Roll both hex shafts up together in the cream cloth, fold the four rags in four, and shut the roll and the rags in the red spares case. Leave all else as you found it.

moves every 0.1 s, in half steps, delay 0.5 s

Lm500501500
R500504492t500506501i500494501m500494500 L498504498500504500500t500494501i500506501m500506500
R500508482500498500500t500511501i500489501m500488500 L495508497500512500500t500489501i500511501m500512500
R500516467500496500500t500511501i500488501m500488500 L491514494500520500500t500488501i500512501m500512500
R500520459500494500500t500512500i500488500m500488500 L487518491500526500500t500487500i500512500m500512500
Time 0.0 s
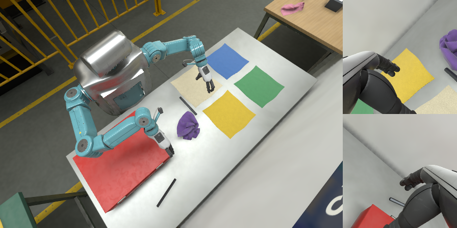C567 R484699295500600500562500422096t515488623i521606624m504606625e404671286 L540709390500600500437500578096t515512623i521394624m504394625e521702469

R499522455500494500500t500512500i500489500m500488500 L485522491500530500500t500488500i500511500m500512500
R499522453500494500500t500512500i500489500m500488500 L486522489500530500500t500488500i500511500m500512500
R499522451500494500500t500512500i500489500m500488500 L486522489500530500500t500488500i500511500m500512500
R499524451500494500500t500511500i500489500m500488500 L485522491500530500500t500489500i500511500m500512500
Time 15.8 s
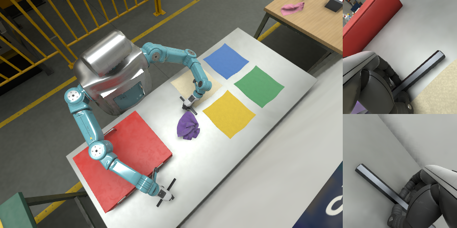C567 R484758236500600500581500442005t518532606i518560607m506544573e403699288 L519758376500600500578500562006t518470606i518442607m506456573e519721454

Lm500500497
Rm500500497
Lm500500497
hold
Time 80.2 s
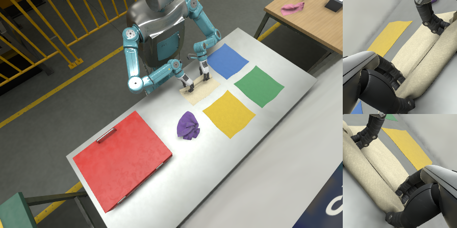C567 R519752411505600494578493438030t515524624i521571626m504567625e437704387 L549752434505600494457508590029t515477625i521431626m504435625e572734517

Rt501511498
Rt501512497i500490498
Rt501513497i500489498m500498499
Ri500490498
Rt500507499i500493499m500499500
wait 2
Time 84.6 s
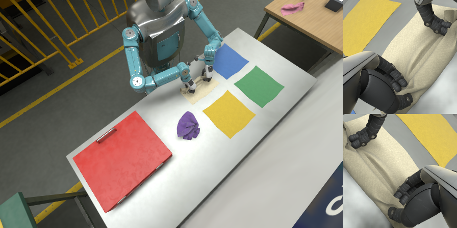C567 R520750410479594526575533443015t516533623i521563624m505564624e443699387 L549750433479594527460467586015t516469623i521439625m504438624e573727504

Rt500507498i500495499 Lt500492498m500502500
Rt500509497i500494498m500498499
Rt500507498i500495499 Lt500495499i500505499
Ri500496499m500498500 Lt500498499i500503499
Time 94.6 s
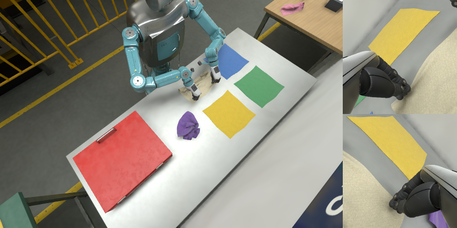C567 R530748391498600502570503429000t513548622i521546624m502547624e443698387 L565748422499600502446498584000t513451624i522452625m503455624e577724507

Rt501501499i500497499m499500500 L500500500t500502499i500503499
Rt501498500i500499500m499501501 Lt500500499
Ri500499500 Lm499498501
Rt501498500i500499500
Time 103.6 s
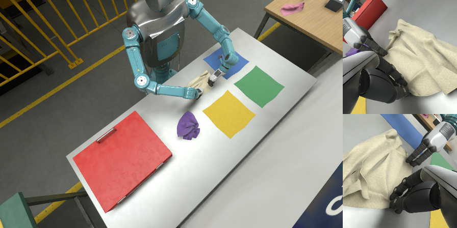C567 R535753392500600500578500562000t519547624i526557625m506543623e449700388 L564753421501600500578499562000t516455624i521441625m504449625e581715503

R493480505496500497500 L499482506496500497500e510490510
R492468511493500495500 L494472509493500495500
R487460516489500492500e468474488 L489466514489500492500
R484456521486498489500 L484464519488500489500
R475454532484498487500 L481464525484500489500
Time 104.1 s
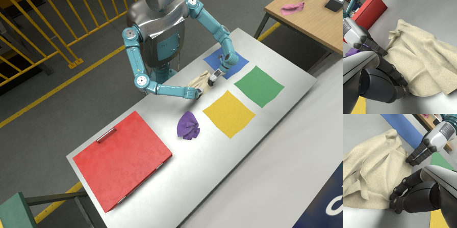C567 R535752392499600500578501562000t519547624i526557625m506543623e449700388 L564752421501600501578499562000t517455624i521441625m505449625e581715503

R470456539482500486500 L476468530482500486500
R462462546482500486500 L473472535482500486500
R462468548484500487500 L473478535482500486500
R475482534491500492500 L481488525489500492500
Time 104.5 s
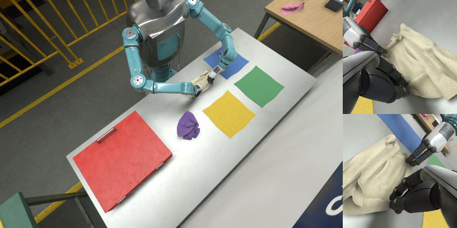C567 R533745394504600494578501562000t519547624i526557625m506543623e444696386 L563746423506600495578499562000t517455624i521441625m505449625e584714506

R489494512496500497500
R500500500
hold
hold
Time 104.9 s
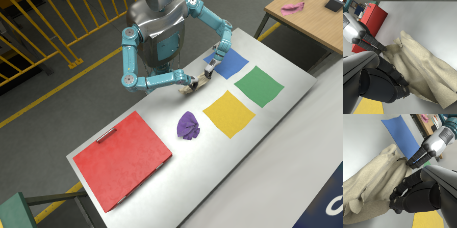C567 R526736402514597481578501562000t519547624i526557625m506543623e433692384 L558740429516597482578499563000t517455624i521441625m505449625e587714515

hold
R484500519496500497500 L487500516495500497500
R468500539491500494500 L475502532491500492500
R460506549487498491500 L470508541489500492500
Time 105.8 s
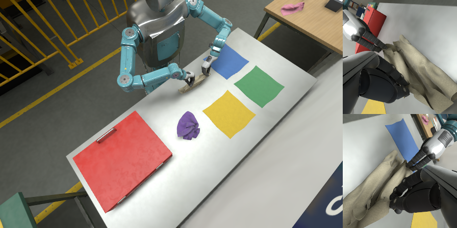C567 R521735408518595475579501562000t519547624i526557625m506543623e427691384 L554739434520595476578499563000t517455624i521441625m505449625e588715522

R479538526 L484526521
R484534521 L486524518
R489530514 L491522513
R492524511 L494518509
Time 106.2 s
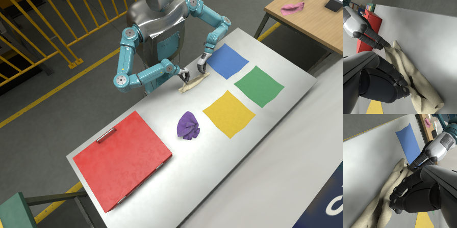C567 R514739418524592468578501562000t519547624i526557625m506543623e420694384 L548742442526592469578499563000t517455624i521441625m505449625e587718530

R497514505
L498504502
hold
hold
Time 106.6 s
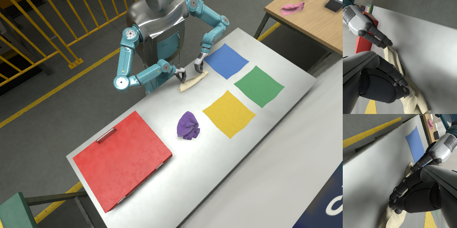C567 R509747424526591467579501562000t519547624i526557625m506543623e418700386 L544748446527591468578500563000t517455624i521441625m505449625e585721535

R500500498498500500500
hold
hold
hold
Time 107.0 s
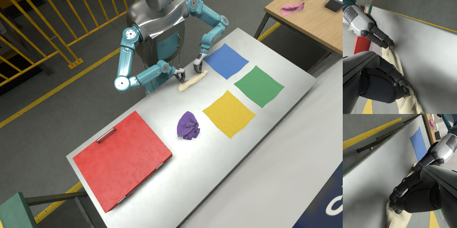C567 R508750425525591467578501562000t519547624i526557625m506543623e417702387 L543750447527591468578499563000t517455624i521441625m505449625e585722537

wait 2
R503484495502500500500 L505486495
R511468486504500503500 L511472488502500500500
R522448472505500505500 L519460477505500503500
R530438461507500507500 L527454469509500506500
R541440447511500508500 L535456458511500508500
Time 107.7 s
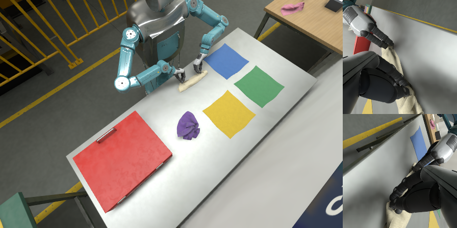C567 R508750425526591466578501562000t519547624i526557625m506543623e417702387 L543750447527591468578500563000t517455624i521441625m505449625e585722537

R551450437514500511500 L539462449514500511500
R557466430516500511500 L544474443516500513500
R557486428518500514500 L546488442517500516500
R555512429518500514500e559500501 L543508445518500514500
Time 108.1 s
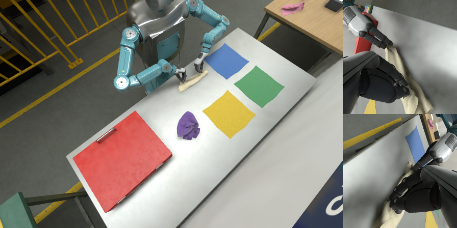C567 R510744422524592468578501562000t519547624i526557625m506543623e419697385 L545745445526592469578499563000t517455624i521441625m505449625e586720533

R554532433518500514500e564510506 L541522449518500514500
R547548440516502513500 L536536454516500513500
R541556449516502511500 L535544458514498511500
R534558454514500511500 L530546461514498511500
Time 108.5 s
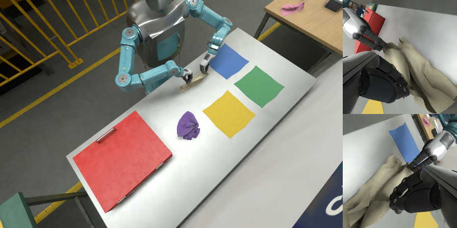C567 R520734410517596477578501562000t519547624i526557625m506543623e426690383 L553738435518596478578499562000t517455624i521441625m505449625e588714521

R530554459512500511500 L529542465514500511500
R527538465507500507500 L527532469
R525524468 L524520470
R522512472 L521510474
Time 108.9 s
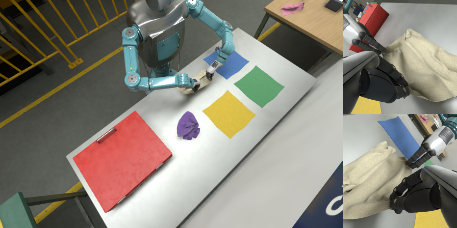C567 R531739396507599490578501562000t519547624i526557625m506543623e440692385 L561742425508599491578500562000t517455624i521441625m505449625e586713509

R519508477 L519506477
R514506482 L514504482
R506506489 L508506489
R503504495
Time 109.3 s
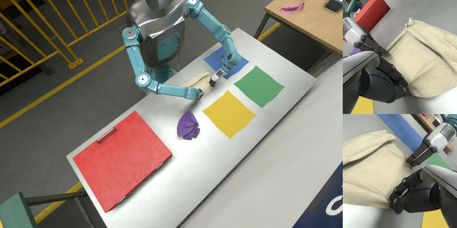C567 R537750388499600500578501563000t519547624i526557625m506543623e453697389 L567750418500600500578500562000t517455624i521441625m505449625e581712499

hold
hold
hold
R498486502496502497500 L500488502498500498500
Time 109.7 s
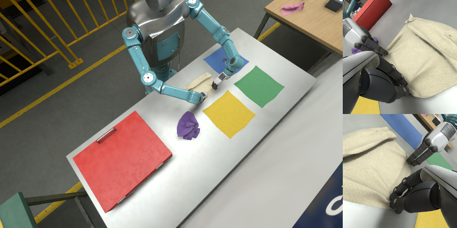C567 R541752384499600499578501563000t519547624i526557625m506543623e459697392 L571752413500600500578500562000t516455624i521441625m505449625e579710494

R497470504495502495500 L497474504495500495500
R495454507493500495500e471476482 L495460507493500495500
R491446513493498495500e467470481 L492456511493500495500
R486444518493500495500 L489452514493500495500
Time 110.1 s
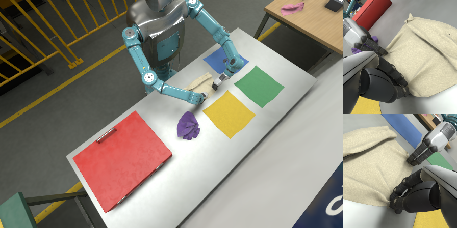C567 R541752383499600499578501563000t519547624i526557625m506543623e460698392 L571752412501600500578499562000t516455624i521441625m505449625e579710494

R484446519493500495500 L486452518493500495500
R481444523493500495500 L484450521493500495500
R476446528495500495500 L481452525493500495500
R473446533495500493500 L478452528493500495500e519488528
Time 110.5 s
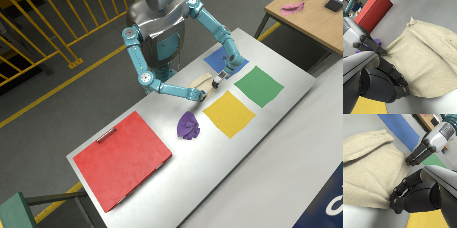C567 R541745384502600495578501562000t519547624i526557625m506543623e456695390 L570746413504600496578499562000t516455624i521441625m505449625e580710496

R473452533495500495500 L476458530493500495500e519488528
R483468523496500497500 L484472519
L495490507
hold
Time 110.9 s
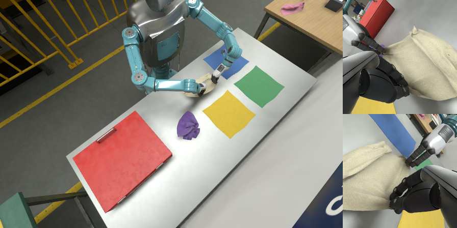C567 R537734388507599489578502562000t519547624i526557625m506543623e448690386 L567736417509599491578499562000t516455624i521441625m505449625e584708501

hold
hold
hold
hold
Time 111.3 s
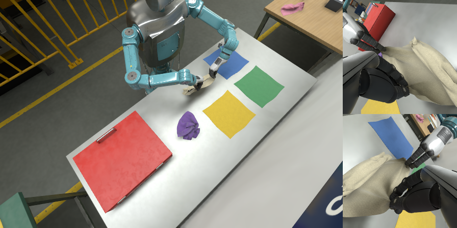C567 R533725394510598486579501562000t519547624i526557625m506543623e441685384 L564729422512598487578499563000t516455624i521441625m505449625e587706506

R500498498
hold
R502498500
hold
hold
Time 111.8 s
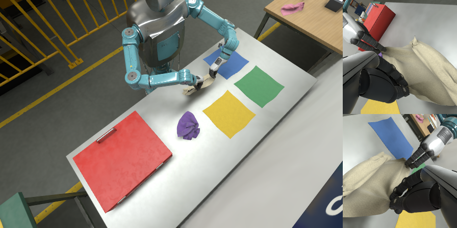C567 R533725394510599486579501562000t519547624i526557625m506543623e441685384 L564729422512598487578499563000t516455624i521441625m505449625e587706506

hold
R487492516496498497500 L491496513496500497500
R473484533493498495500e464486495 L481490525493500495500
R460482549491500492500e450482494 L470488539491500494500
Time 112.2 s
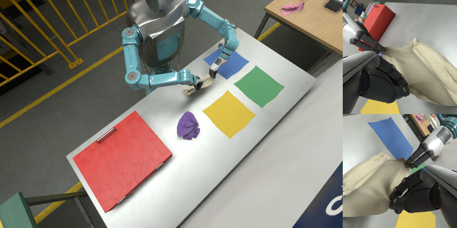C567 R533725394510599486579501562000t519547624i526557625m506543623e441685384 L564729422512598487578499563000t516455624i521441625m505449625e587706506

R454486558489500492500 L462490548489500494500
R451496562489500492500 L459498553489500492500
R451506562491500492500 L459504553489500492500
R452518560491500492500 L462512550491500492500
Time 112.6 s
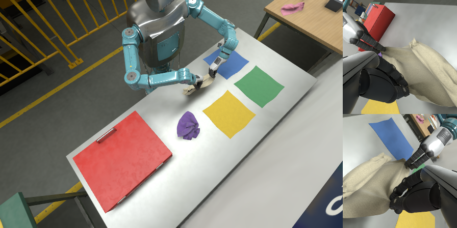C567 R532724396511598485578501562000t519547624i526557625m506543623e440685384 L563729423513598485578499562000t516455624i521441625m505449625e588706507

R454526556489500494500 L464522546491500492500
R459536553491500494500 L465530544489502492500
R462544548491498492500 L468536540489502492500
R467550542489498492500 L473542533491500492500
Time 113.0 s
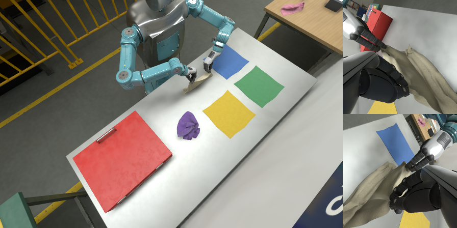C567 R522722407517596477578501562000t519547624i526557625m506543623e430682383 L555727433519596478578499563000t516455624i521441625m505449625e590708516

R471554535489500492500 L478546528491500492500
R478556528491500492500 L483546523491500492500
R484556521491500492500e490540508 L486546518491500494500
R489552514491500494500 L489542512491500494500
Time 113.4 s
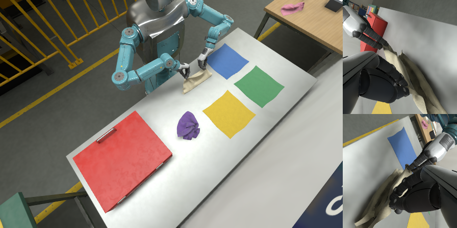C567 R513728419522593470579501562000t519547624i526557625m506543623e422685383 L548732442524592470578499562000t516455624i521441625m505449625e590712525

R494546509493500495500 L494538509493500495500
R497538504493500495500 L497532504493500495500
R498530502 L498526502495502495500
R500518500
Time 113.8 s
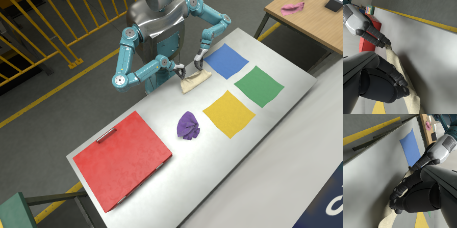C567 R508739425528589464578501562000t519548624i526557625m506543623e418694385 L543741447530589464578499563000t516455624i521441625m505449625e588717534

R500508500498500500500 L500504500
hold
hold
hold
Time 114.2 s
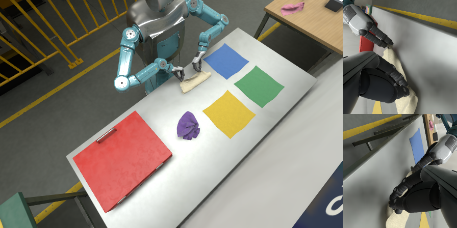C567 R507748427532585459579501562000t519548624i526557625m506543623e417701386 L542749449533585460578500563000t516455624i521441625m505449625e585721539

hold
R498500498t499524488i494484493m499497498 L504502501t502478489i499514495m500506497
R495502497t497502498i495497498m499511502 L505504503500498500500t500498497i500500499m499492500
R493504496t496475501i498514500m499531503 L505506505t499521501i500485501m499479501
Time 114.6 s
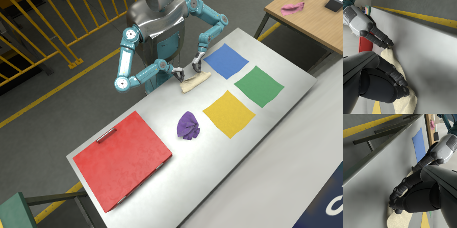C567 R507750427532585458579501562000t519548624i526557625m506543623e416703387 L542750449533585459578499562000t516455624i521441625m505449625e585722540

R493506496t498468501i498518500m499536504 L505504507t499528501i500480501m499474501
R495504497t497466500i499520500m499531502 L505502507t499530501i500482500m500480500
R495502497t499482499i499511500m499513500 L503502505t499516500i500491500m500489500
R493502496t499494499m500503499 L503502505i500497500
R493502496m500499500 L505502507
R493500496 L505500507
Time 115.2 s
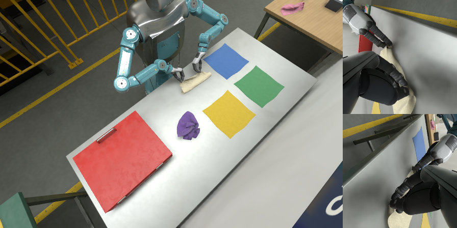C567 R506750426532585458579501562000t518545624i522561625m505552623e415703387 L543750449534585459578499563003t516457623i521438625m504441625e585722541

R495500497 L505500507
R495500497 L503498507
R495498497 L503498507
R495496497504500503500 L503496505502500502500
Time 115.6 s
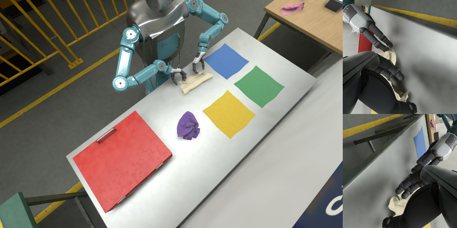C567 R504751426532585458579501562052t515514624i521580625m504580625e413703388 L544751451534585459578499563050t515485624i521420625m504421626e585721543

R495492497507500504500 L505494503505500505500
R497488495509500506500 L506490499509500508500
R499484494511500508500 L507484497513500509500
R502476490512500511500 L509476496513500509500
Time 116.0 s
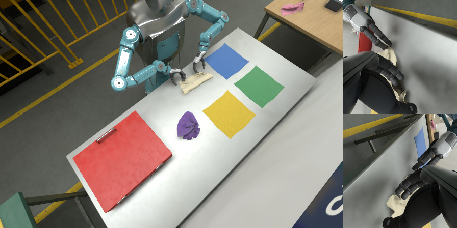C567 R503751425532585458579501562051t515514624i521580625m504579625e411702388 L545751452534585459578499563051t515486624i521420625m504420626e585719545

R504472489514500513500 L511472494514500511500
R507470487514500513500 L512470490516500513500
R511472486514500511500 L513472486514500511500
R508482489509500506500 L508482489509500506500
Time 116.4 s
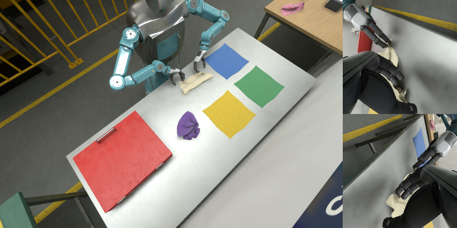C567 R502750424530587461579501562051t515514624i521580625m504579625e410699387 L546750453531587462578500563051t515486624i521420625m504420626e586718545

R503494496504500503500 L503494496504500503500
hold
R500500500 L500500500
hold
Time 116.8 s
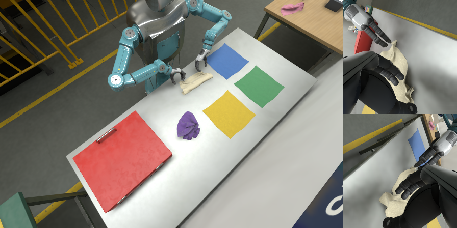C567 R502745422522593470578501562051t515514624i521580625m504579625e412693386 L547744452524593471578499563051t515486624i521420625m504420626e589714540

R502500498502504500500t500496500i500504500m500504500 L500500498500496502500t500504500i500497500m500496500
R507500495504512499500 L502500492501488504500
R512498492508522500500 L503498486500480508500i500497500
R514498489511528498500e508502500 L502496482500472510500
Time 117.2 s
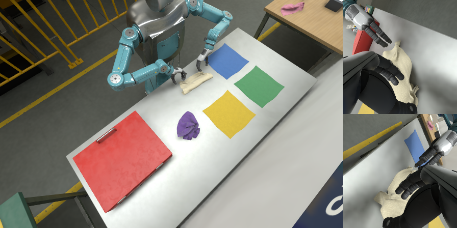C567 R503742421519595474578501562051t515514624i521580625m504579625e413691385 L548742451521595475578499563051t515486624i521420625m504420626e590713537

R517496487513532498500 L502498480502468513500
R519496487513534498500 L502498480502466513500
R519496487513534498500 L504498480502466513500
R517498487511534498500 L504496480502466513500
R517496485511534498500 L504498480502466511500
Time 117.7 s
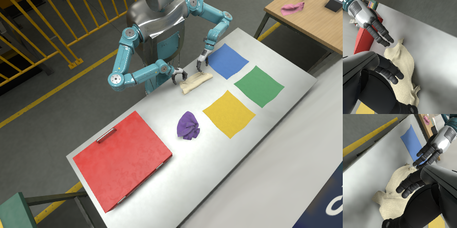C567 R505742420517595475583499555057t515511624i521583625m504583625e413692385 L549742449520595477573501569057t515489624i521417625m504417626e589714536

R517498487513534498500 L504498480502466511500
R517498487513534498500 L504498480502466513500
R517498487510532500500 L504498480502466513500
R516500489510532500500 L502500482502466511500
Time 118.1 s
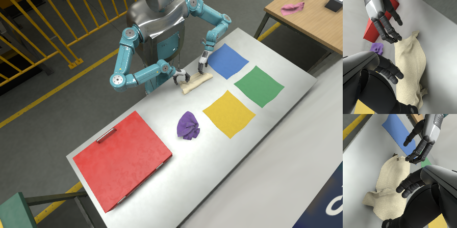C567 R508742418513597481594494533058t515510624i521583625m504583625e416693385 L549742445516597483554506584058t515490624i521417625m504417626e588717533

R516502489508534502500 L502502482503466507500
R516506491508536502500 L501506484503466507500
R516506491507536504500 L501506484505466507500
R516506491507534504500e536506501 L501506486505466505500
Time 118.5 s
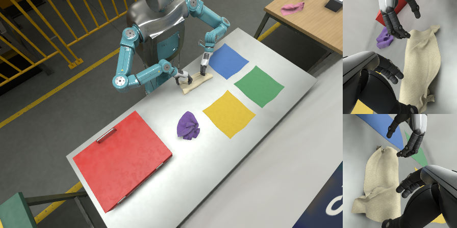C567 R512741415510599487599492508058t515510624i521583625m504583625e419696385 L550741441511599488530508595058t515490624i521417625m504417626e586720529

R516506493505534503500 L501506484505466505500
R514506493505534503500 L501506484505466507500
R514506493507534504500 L501506484505464507500
R514508491507534504500 L501508486503466505500
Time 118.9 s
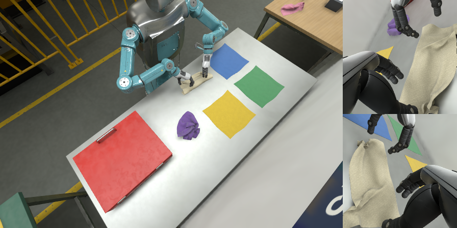C567 R515742413506599491598493483058t515510624i521583625m504583625e424699385 L550742438507599492505508600058t515490624i521417625m504417626e583724523

R514512493505534503500 L502510488503468505500
R511516494504526501500 L502516490503476505500
R507522497 L501522494502488502500
R502528498500502500500 L498528498
